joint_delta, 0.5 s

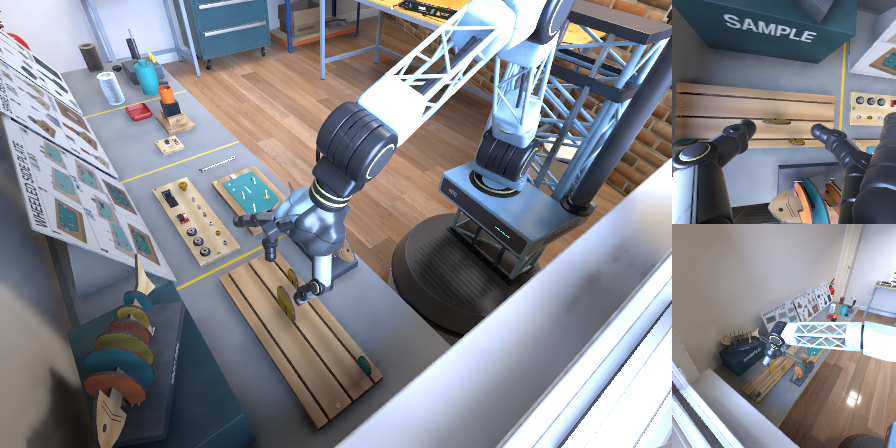R joints -16 24 -2 82 -15 54 103, 842 140 914, 38 -14 -92, 11 -98 19, 74, tips 0 -50 176, 30 125 157, 0 48 178, -30 124 157. Torso joints 182. Camera 985 522 1439, -38 -60 -71, -86 52 2

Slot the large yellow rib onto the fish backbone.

R491508492514490479520499t500501500i500500500m500501500r500501500
